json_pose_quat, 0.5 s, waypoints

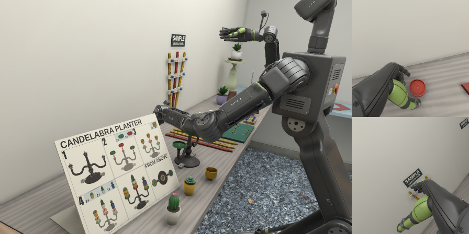R 505 -122 569, 62 75 -23, 78 -61 13, 96, tips 15 -12 123, 21 106 124, 4 106 125, -13 107 122, -28 104 102. L 642 262 39, 16 -41 -90, -92 -39 1, 48, tips 15 -4 125, 15 -90 126, 6 -43 74, -10 -40 66, -21 -40 59. Base. Camera -260 1169 545, 60 -74 -29, -76 -65 9
{"right": {"position": [0.505, -0.122, 0.569], "rotation": [0.224, -0.687, -0.380, -0.577], "gripper": 0.096, "thumb": [0.015, -0.012, 0.123], "index": [0.021, 0.106, 0.124], "middle": [0.004, 0.106, 0.125], "ring": [-0.013, 0.107, 0.122], "little": [-0.028, 0.104, 0.102]}, "left": {"position": [0.642, 0.262, 0.039], "rotation": [0.128, 0.813, -0.537, 0.186], "gripper": 0.048, "thumb": [0.015, -0.004, 0.125], "index": [0.015, -0.090, 0.126], "middle": [0.006, -0.043, 0.074], "ring": [-0.010, -0.040, 0.066], "little": [-0.021, -0.040, 0.059]}, "base": [0.000, 0.000, 0.000]}

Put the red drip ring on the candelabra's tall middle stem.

{"left": {"position": [0.647, 0.249, 0.012], "rotation": [0.126, 0.812, -0.538, 0.189], "gripper": 0.044, "thumb": [0.015, -0.006, 0.125], "index": [0.015, -0.087, 0.126], "little": [-0.021, -0.039, 0.060]}}
